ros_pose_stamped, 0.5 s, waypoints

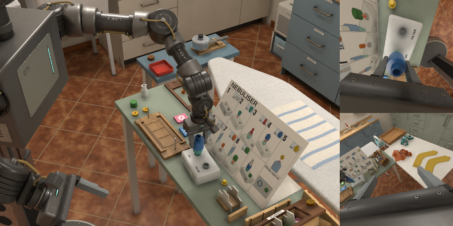R 449 -424 470, 81 15 -56, 16 -99 -3, 110. L 598 201 114, 0 1 -100, -84 -54 0, 45. Camera 705 -917 1213, -14 75 -65, 98 18 -1
right_pose: {position: {x: 0.4493, y: -0.4245, z: 0.4703}, orientation: {x: -0.881, y: -0.066, z: -0.466, w: 0.049}}
right_gripper: {position: 0.1100}
left_pose: {position: {x: 0.5981, y: 0.2015, z: 0.1137}, orientation: {x: -0.878, y: 0.478, z: 0.002, w: 0.002}}
left_gripper: {position: 0.0450}

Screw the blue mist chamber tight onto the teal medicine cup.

right_pose: {position: {x: 0.4494, y: -0.4234, z: 0.4706}, orientation: {x: -0.881, y: -0.065, z: -0.466, w: 0.049}}
left_pose: {position: {x: 0.5974, y: 0.2017, z: 0.1119}, orientation: {x: -0.872, y: 0.489, z: 0.002, w: 0.002}}
left_gripper: {position: 0.0637}
